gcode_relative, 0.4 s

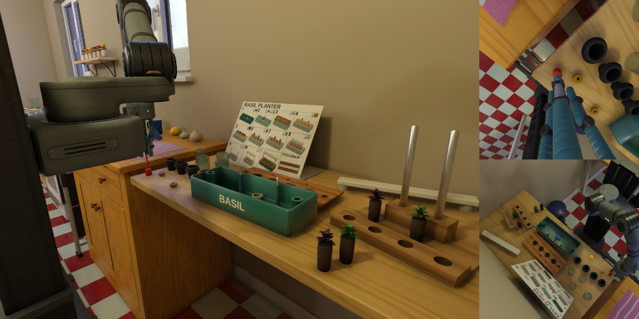R 360 388 95, 0 1 -100, 100 0 0, 26. Base. Camera -111 -639 370, 66 69 -28, 72 -70 -2

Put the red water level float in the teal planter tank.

G91 G1 X0.3 Y-0.5 Z-14.0
